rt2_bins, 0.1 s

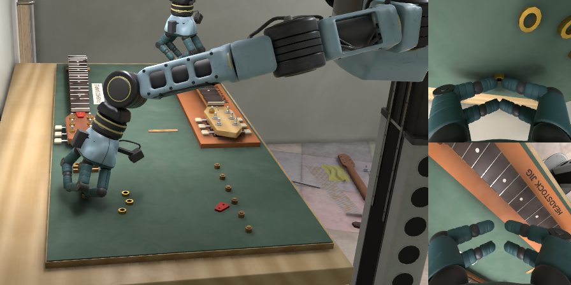R 473 -265 102, 0 0 -100, -78 63 0, 13, tips 19 -15 109, 19 15 109, -19 14 109, -19 -14 109. L 696 344 20, 42 17 -89, -37 93 0, 4, tips 19 9 109, 19 -10 109, -19 -7 108, -19 7 108. Base. Camera 580 1346 574, -12 -91 -40, -99 10 7

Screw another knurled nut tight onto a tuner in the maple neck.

0 128 128 128 128 128 128 225 128 128 128 128 128 128 128 128 128 128 128 128 127 128 130 128 128 128 255 128 128 128 128 129 127 128 129 128 128 127 128 128 128 128
